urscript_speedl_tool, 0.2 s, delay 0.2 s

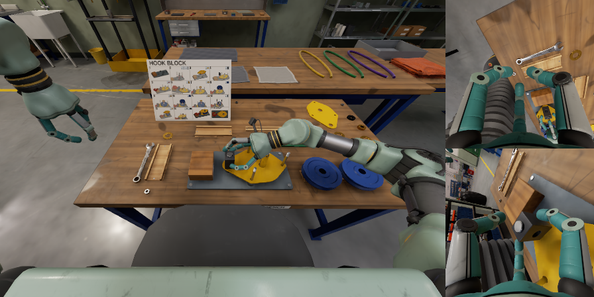R 30 443 340, -87 50 0, 50 87 -1, 62, tips 0 -35 146, 36 19 147, -36 19 146. L -407 312 314, 0 100 0, -17 0 99, 28, tips 0 22 146, 19 -11 147, -19 -11 146. Base. Head 0 50. Camera 1366, 0 77 64, 100 0 0

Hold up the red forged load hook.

speedl(in_tool([-0.001, -0.050, -0.085, 0.00, 0.00, 0.00]), a=5) # right
rq_move(142) # right
set_thumb([0.000, 0.000, 0.000]) # right
set_index([0.000, 0.000, 0.000]) # right
set_middle([0.000, 0.000, 0.000]) # right
speedl(in_tool([0.000, 0.000, 0.000, 0.00, 0.00, 0.00]), a=5) # left
rq_move(206) # left
set_thumb([0.000, 0.000, 0.000]) # left
set_index([0.000, 0.000, 0.000]) # left
set_middle([0.000, 0.000, 0.000]) # left
set_base([0.000, 0.000, 0.00])
set_head([0.00, 0.00])
